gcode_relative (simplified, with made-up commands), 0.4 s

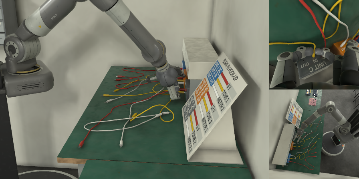R 702 -250 20, 56 8 -83, 50 76 41, 0, tips 0 -13 156, 30 112 168, 0 10 159, -30 114 166. Base. Camera -121 -1391 560, 43 83 -35, 89 -46 0

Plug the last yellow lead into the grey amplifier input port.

G91 G1 X8.4 Y-6.0 Z2.0 A-0.3 B0.1 C0.1 S0.0
M100 (index) 0.0 -6.3 3.5
M100 (middle) 0.0 -0.5 0.9
M100 (ring) 0.0 -7.1 4.4
M100 (base) -0.3 0.0 0.0
